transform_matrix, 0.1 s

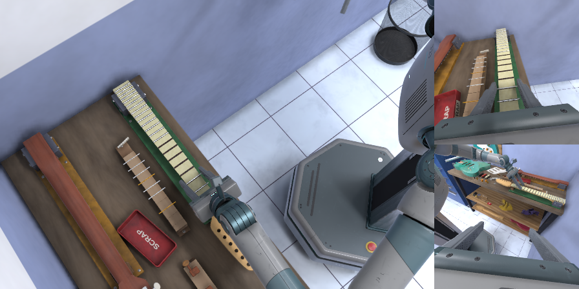R 394 -251 280, 15 73 -67, 96 -28 -9, 128. L 643 272 71, 58 -49 -65, -64 -77 0, 57. Base. Camera 496 630 1318, 8 -35 -93, -98 -22 0
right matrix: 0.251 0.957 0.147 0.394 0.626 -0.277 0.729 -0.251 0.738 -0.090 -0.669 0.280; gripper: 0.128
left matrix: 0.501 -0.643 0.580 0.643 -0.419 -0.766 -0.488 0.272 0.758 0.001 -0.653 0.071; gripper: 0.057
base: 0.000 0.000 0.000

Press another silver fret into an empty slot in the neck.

right matrix: 0.251 0.957 0.147 0.393 0.627 -0.277 0.728 -0.251 0.737 -0.090 -0.670 0.280
left matrix: 0.502 -0.642 0.580 0.642 -0.420 -0.767 -0.485 0.272 0.756 0.000 -0.655 0.056; gripper: 0.047
